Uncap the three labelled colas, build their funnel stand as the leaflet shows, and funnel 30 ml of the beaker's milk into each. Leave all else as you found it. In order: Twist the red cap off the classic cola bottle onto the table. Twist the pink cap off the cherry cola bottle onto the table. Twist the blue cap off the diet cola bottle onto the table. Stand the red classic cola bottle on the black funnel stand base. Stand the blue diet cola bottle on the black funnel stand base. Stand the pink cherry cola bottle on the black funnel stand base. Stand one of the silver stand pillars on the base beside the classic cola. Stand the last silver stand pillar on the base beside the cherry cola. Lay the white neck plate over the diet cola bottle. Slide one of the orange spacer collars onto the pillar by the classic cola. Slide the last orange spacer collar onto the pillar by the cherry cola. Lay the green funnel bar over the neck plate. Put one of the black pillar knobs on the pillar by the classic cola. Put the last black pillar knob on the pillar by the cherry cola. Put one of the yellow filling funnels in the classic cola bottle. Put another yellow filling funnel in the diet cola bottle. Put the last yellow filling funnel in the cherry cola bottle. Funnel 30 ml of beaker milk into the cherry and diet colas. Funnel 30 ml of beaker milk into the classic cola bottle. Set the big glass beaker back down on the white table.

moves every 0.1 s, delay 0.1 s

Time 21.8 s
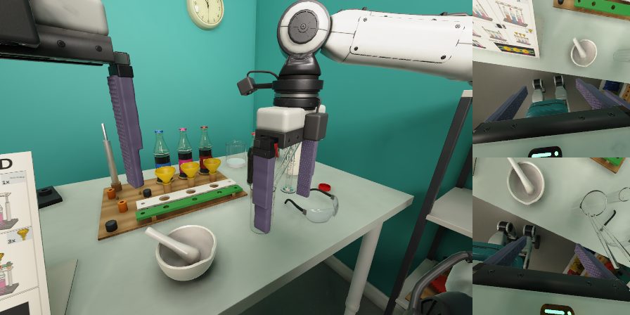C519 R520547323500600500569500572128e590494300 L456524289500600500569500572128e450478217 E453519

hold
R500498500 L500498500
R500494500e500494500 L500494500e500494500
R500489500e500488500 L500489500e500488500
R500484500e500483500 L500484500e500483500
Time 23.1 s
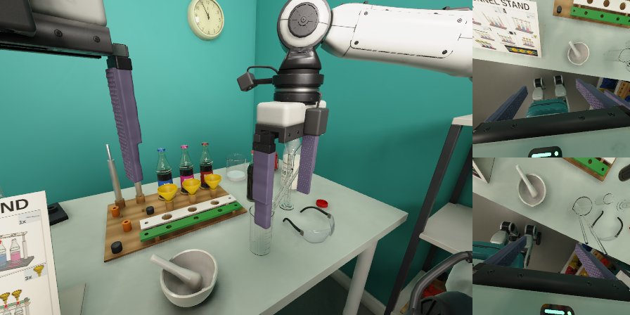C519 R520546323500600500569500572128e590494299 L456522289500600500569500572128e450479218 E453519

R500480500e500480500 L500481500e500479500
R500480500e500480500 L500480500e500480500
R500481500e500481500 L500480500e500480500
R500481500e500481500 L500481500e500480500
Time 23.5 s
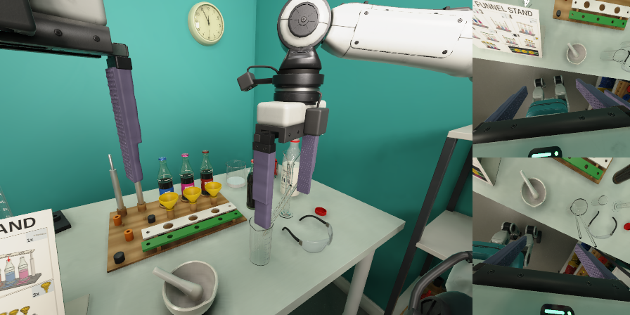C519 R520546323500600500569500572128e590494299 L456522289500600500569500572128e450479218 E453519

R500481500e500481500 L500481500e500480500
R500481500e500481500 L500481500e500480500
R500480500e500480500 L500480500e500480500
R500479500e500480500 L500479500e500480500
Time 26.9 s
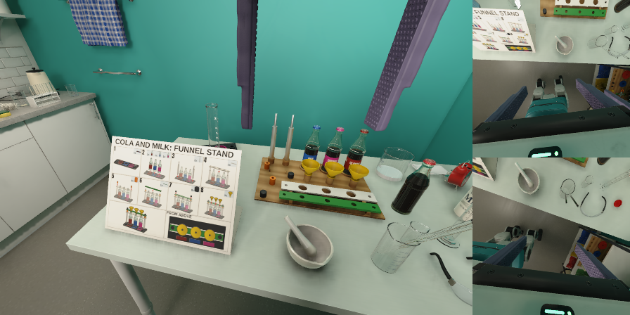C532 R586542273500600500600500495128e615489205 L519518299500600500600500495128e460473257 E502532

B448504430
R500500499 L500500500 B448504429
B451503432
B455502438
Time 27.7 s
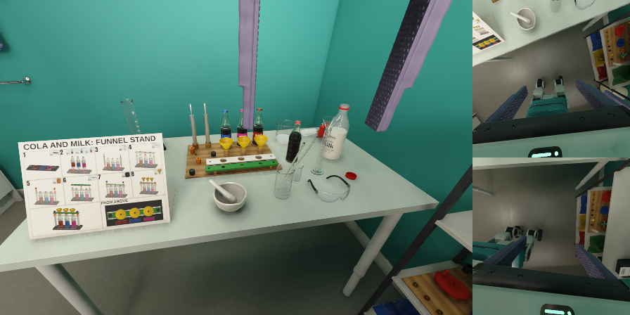C532 R586542273500600501600500495128e615489205 L519518300500600501600500495128e461473258 E502532

R499500503 L499501503 B503500491
B516500483
B528499467
R501501502 B539498452
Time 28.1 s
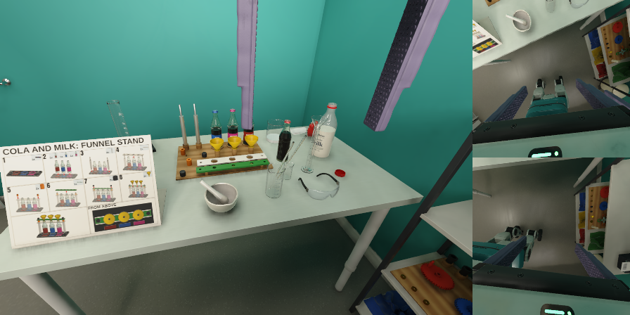C532 R586542273500600500600500495128e615489205 L519518300500600501600500495128e461473258 E502532

R502501501 L502501501 B548497441
B553497434
B555496431
L501500500 B553496433
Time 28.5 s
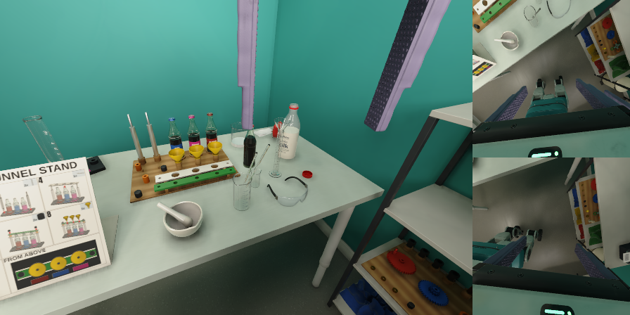C532 R586542273500600500600500495128e615489205 L519519299500600500600500495128e461473257 E502532

B548497439
R501500499 B540498449
L499499498 B530499462
B518500478
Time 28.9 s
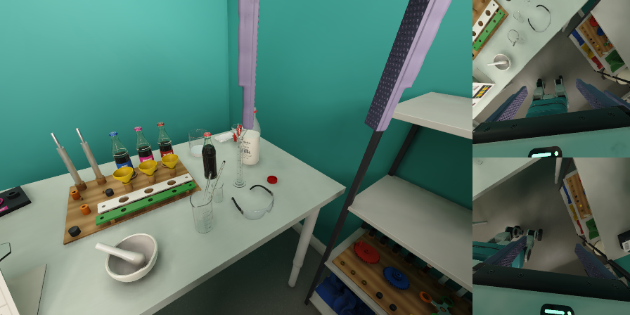C532 R586542273500600500600500495128e615489204 L519519299500600500600500495128e461473257 E502532

R499499499 L499499498 B507500494
B506500508
L499499499 B514500521
B525501534
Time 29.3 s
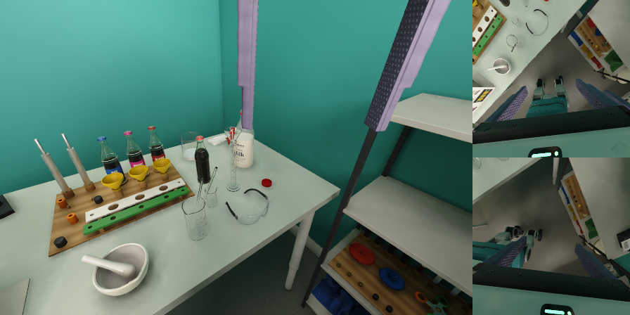C532 R586542273500600501600500495128e615489206 L519518300500600501600500495128e460473258 E502532

R499502505 L499502505 B534501545
B542502555
R499500501 B548503563
L499500501 B552503569
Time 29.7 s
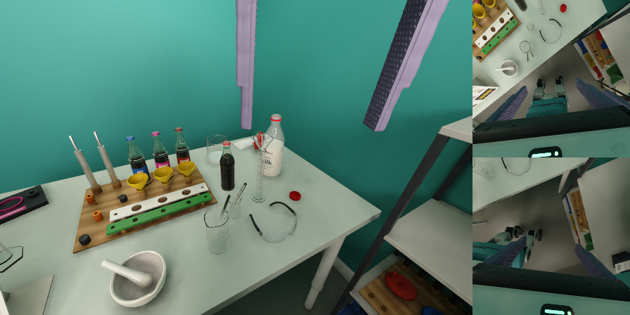C532 R586542273500600500600500495128e614489206 L518518300500600500600500495128e460473257 E502532

B554503572
L499500501 B555504574
B554504573
B552504570
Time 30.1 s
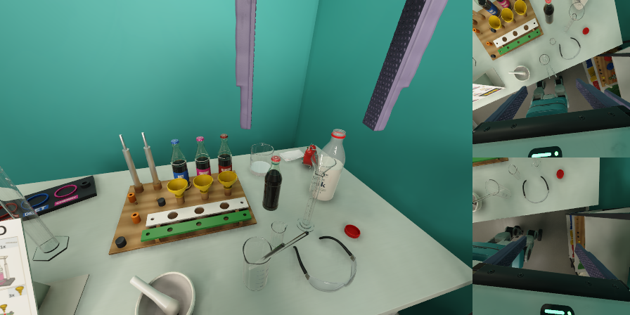C532 R586542273500600500600500495128e614488205 L518518300500600500600500495128e460473257 E502532

B548503565
B542502558
B535502548
B528501537
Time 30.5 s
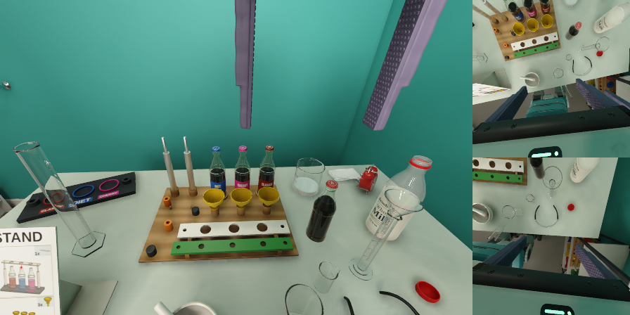C532 R586542273500600500600500495128e614488205 L518518300500600500600500495128e460473257 E502532

B519501525
L501500498 B509500513
R501499497
L501499497
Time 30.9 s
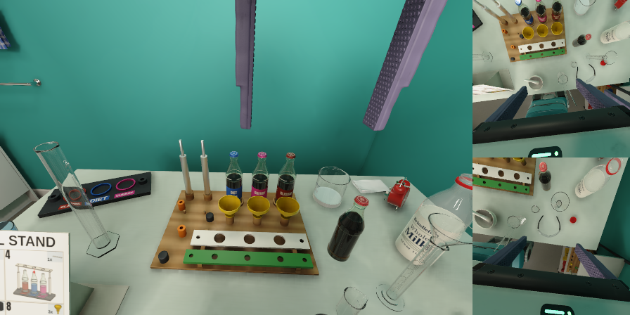C532 R586542273500600500600500495128e615488205 L518519300500600500600500495128e460473257 E502532

hold
hold
hold
hold
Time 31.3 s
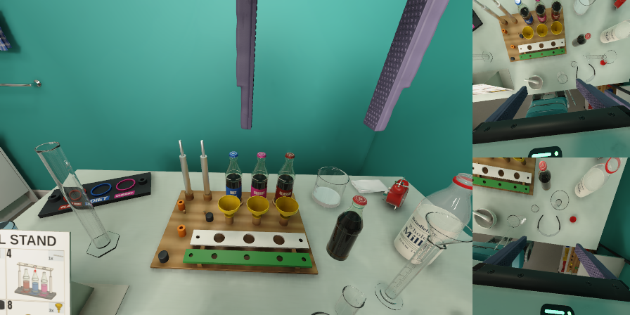C532 R586542273500600500600500495128e615489205 L518518300500600500600500495128e460473257 E502532

hold
E509505
E526516
E540525
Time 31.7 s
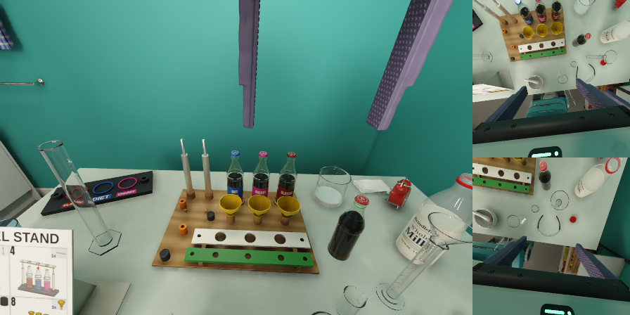C534 R588541270500600500600500491128e614488201 L521518299500600500600500492128e461472259 E504533

E540524
hold
hold
hold
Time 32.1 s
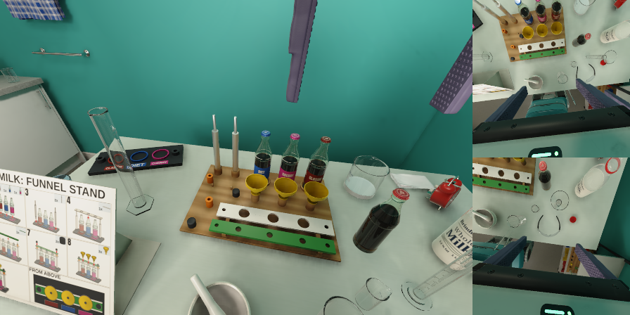C538 R593539258500600500598500478128e609486186 L531516296500600500598500478128e466470264 E512538

hold
hold
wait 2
R504500501502498500460 L497499500499500500500
R510500503505496499460 L490498500498500501460e491500508
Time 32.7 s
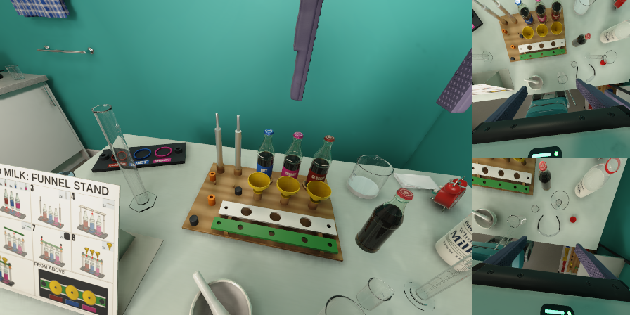C538 R593539258500600501598500479128e610487185 L530516296500600500598500478128e466470265 E512538

R520501506511492498460 L475500501495501501460e475499517
R527503509516489498460 L459503502492503501460e462496518
R527506509517490498460 L447507503492507502500e453494514
R523507508516493498469 L442511504494511502460e449496510
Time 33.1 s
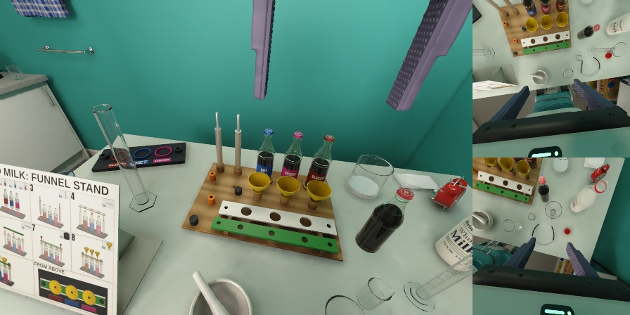C538 R604541261501597523600501492060e618505179 L514517297498599490596499473096e450469271 E512538

R517507508513495498500 L441514505497513502480e447500508
R514507506511496499500 L441516506498515502500e445508513
R517508505511496499500 L442519507500517501500
R519510506511495499500 L443522509501517500500
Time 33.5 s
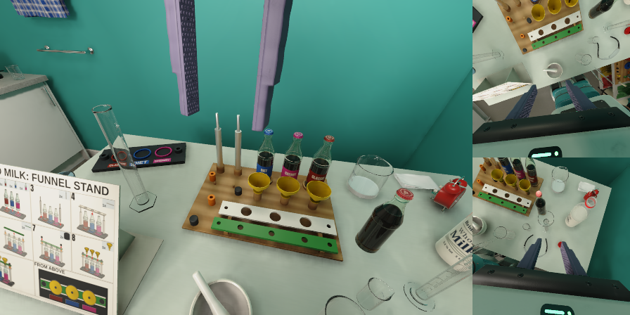C538 R611544264500591541600500500051e620520172 L488525300494599488587499452076e425471277 E512538

R511512516509493500500 L445524509502516500500
R499513529507491500500 L448527510502515500500
R487513542507488500500 L451531513501513499500
R477512550508486501500 L457533515502509499500
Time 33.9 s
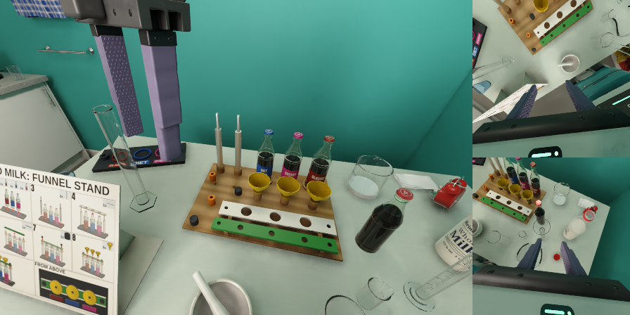C538 R612550276492585552599500514051e622524173 L465537305494600492574499433076e402482279 E512538

R472510553509487502500 L476533517505504497500
R470507552509488502500 L498532520508501494500
R468505551508489502500 L518534527512501489500
R466503550507491503500 L532537533516502485500
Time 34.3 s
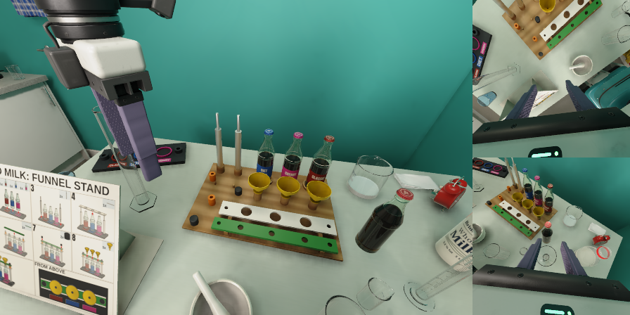C538 R599553299479578559594500533051e631533194 L462552314504600505571500430076e391493281 E512538

R465501549506494503500 L539537534517504483500e491518507
R464499547505496502500e499523560 L542534533517505482500e494517508
R464497546504500501500 L545530533516507481500e497519512
R464495545502504500500 L548528532516509481500e501520516
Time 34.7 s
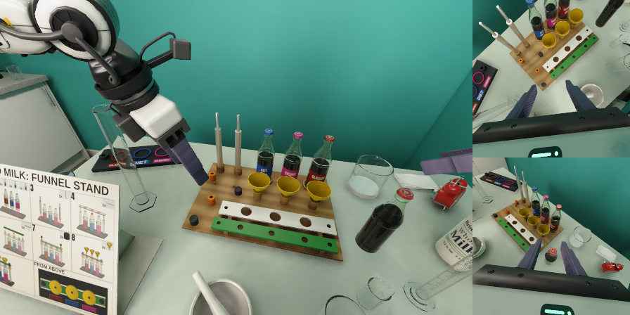C538 R583553321473573563592500539051e631543222 L480568329531591527565500424076e389500285 E512538

R465495545499510500500 L550526531515509482500e507519520
R467495544497515499500 L552523528513509482500e513519523
R473498541495520498500 L551519525511509484500e518518524
R480502538493524498500 L547515521509507486500
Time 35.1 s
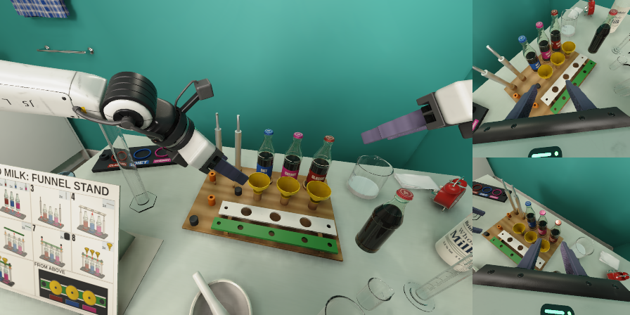C538 R569551340488577563598500519051e620542252 L503578341557574536554500416076e395508295 E512538

R487508537492525499500 L548513519508504488500
R493514537491524500500 L551511518507502489500
R499522538492521501500 L555510518506498490500
R502527537494518501500 L557509518505493492500
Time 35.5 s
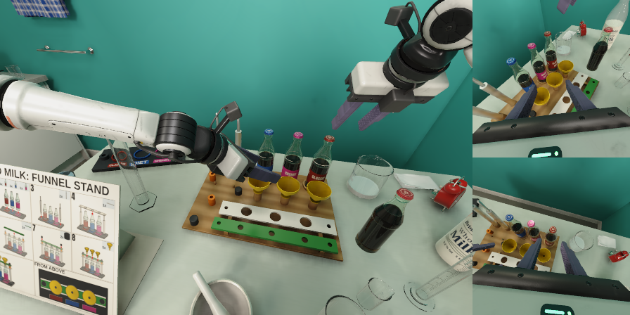C538 R566557357509585553599500483051e602537271 L525584348569560541551500414076e408520307 E512538

R504524527496512501500 L558508518504486494500
R503517516 L557507518503480496500
R503509507500501501500 L553508517502477497500e577520510
R502503501e502499500 L547509516502475498500
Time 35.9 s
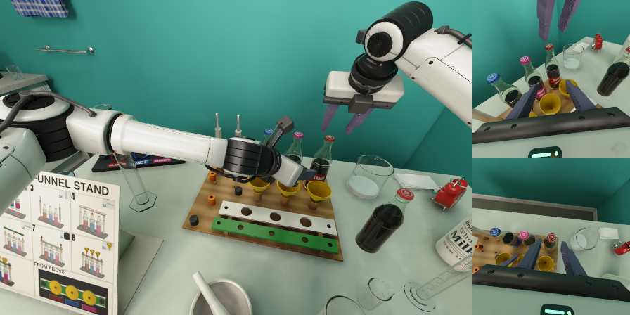C538 R567564366514587548596500472051e594537276 L549587355559554560571500430076e436533314 E512538

L540510518501476499500
L533511518501478499500
L522511515501485499500
L512507511500493499500
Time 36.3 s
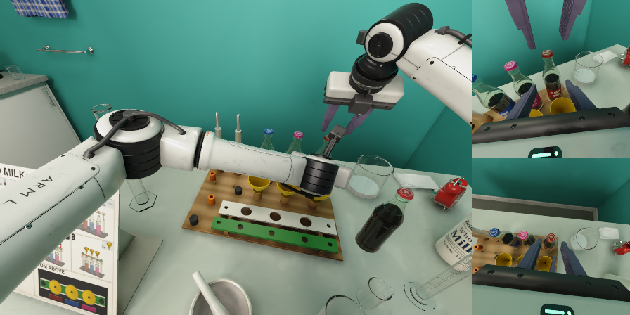C538 R567564365514587548596500472051e595537276 L563592362539553575589500454076e464539309 E512538

L504503507500497500500
hold
hold
hold
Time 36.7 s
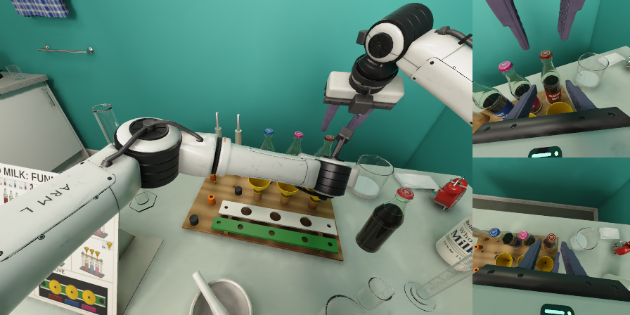C538 R567564365514587548596500472051e595537276 L565593364537553576590500456076e467540308 E512538

hold
R500504503 L501501503
R501508505 L503503506
R503515509 L505507511
R504520513 L507509515500500499500
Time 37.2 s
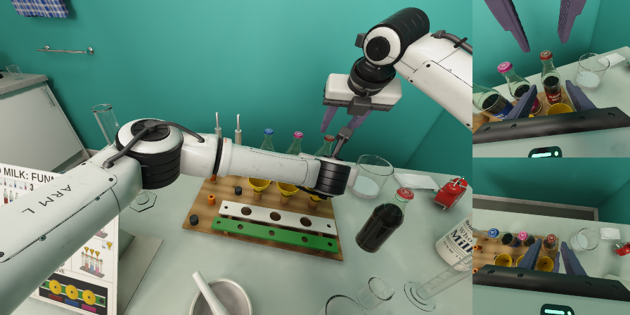C538 R567567367514587548596500472051e595538276 L566594366537553576590500456076e468541307 E512538

R503521513 L509511517
R503518511 L509512517
R502511507 L507510515
R501506503 L505508511
